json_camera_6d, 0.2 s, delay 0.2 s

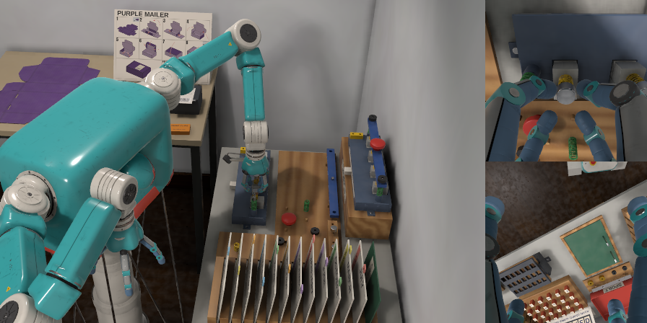R -245 218 1309, -1 78 62, 98 -12 16, 126, tips 0 -73 123, 72 0 123, 0 72 123, -72 0 123. L 40 78 1967, 0 78 63, -65 -48 59, 29, tips 0 22 124, 21 0 123, 0 -21 123, -21 0 123. Base. Camera 1388, 1 -78 -62
{"right": {"position": [-0.245, 0.218, 1.309], "rotation": [-0.197, -0.612, 0.766, 0.980, -0.119, 0.157], "gripper": 0.126, "thumb": [0.000, -0.073, 0.123], "index": [0.072, 0.000, 0.123], "middle": [0.000, 0.072, 0.123], "ring": [-0.072, 0.000, 0.123]}, "left": {"position": [0.040, 0.078, 1.967], "rotation": [-0.757, 0.415, -0.505, -0.654, -0.475, 0.589], "gripper": 0.029, "thumb": [0.000, 0.022, 0.124], "index": [0.021, 0.000, 0.123], "middle": [0.000, -0.021, 0.123], "ring": [-0.021, 0.000, 0.123]}, "base": [0.000, 0.000, 0.000]}

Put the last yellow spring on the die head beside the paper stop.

{"right": {"position": [-0.246, 0.218, 1.309], "rotation": [-0.197, -0.612, 0.766, 0.980, -0.119, 0.157], "gripper": 0.126, "thumb": [0.000, -0.073, 0.123], "index": [0.072, 0.000, 0.123], "middle": [0.000, 0.072, 0.123], "ring": [-0.072, 0.000, 0.123]}, "left": {"position": [0.023, 0.084, 1.911], "rotation": [-0.782, 0.389, -0.486, -0.623, -0.488, 0.611], "gripper": 0.023, "thumb": [0.000, 0.019, 0.123], "index": [0.019, 0.000, 0.123], "middle": [0.000, -0.019, 0.122], "ring": [-0.019, 0.000, 0.123]}, "base": [0.000, 0.000, 0.000]}
